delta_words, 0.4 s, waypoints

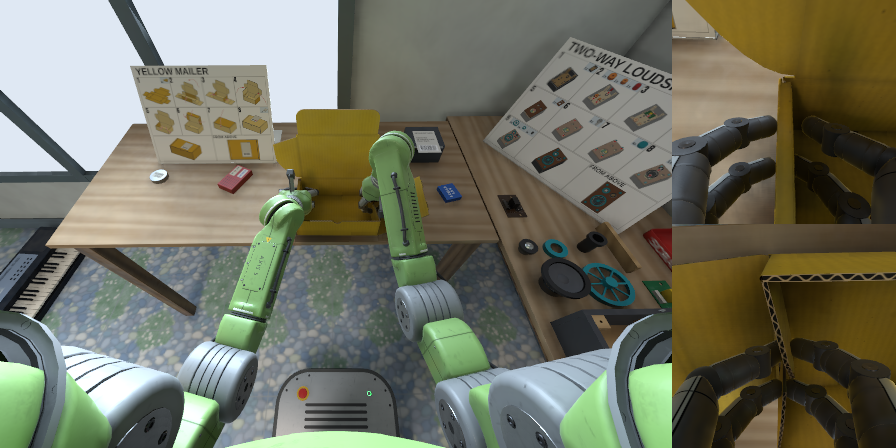R 113 597 486, 0 96 26, -100 0 0, 0, tips 18 -3 144, 18 11 146, -18 6 146, -18 -8 146. L -109 608 530, 2 62 78, 100 -2 -2, 17, tips 18 21 143, 18 -13 141, -18 -13 141, -18 9 146. Base. Head 0 55. Camera 647, 0 82 57, 100 0 0

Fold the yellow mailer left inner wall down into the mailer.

R down 2 tipaway 0t500509495i500491497m500484492r500517492 L left 1 down 12 ccw 1 tipleft 1 open 14t500505501i500493501m500493501r500487497 B500500500
